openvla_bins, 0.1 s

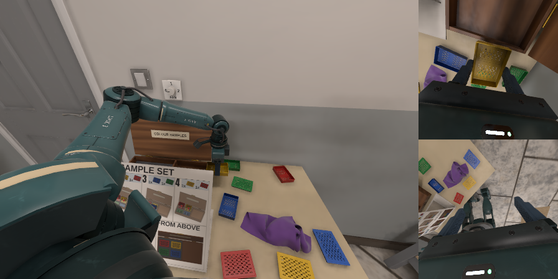R 370 60 85, 0 84 55, 77 35 -54, 110. L 37 122 620, 1 84 55, 7 -55 84, 64. Base. Head 40 33. Camera 550, 0 -84 -55

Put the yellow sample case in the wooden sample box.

128 128 128 128 128 128 255 128 128 128 128 128 128 130 129 134 138 128 128
